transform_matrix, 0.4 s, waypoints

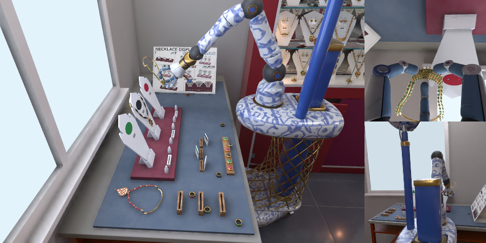R 635 -59 1052, 72 -7 -69, 39 86 32, 38, tips 0 -24 132, 23 13 132, -27 14 132. Base. Camera 456 1173 1602, 5 -83 -55, -100 -6 -1
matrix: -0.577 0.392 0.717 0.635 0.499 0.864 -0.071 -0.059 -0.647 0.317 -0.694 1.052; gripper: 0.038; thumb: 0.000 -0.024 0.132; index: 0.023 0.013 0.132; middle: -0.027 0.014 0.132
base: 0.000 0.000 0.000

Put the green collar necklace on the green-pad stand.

matrix: -0.573 0.390 0.721 0.635 0.498 0.864 -0.073 -0.059 -0.652 0.317 -0.689 1.052; gripper: 0.023; thumb: 0.000 -0.019 0.130; index: 0.013 0.013 0.128; middle: -0.014 0.008 0.126
base: 0.002 0.049 0.000
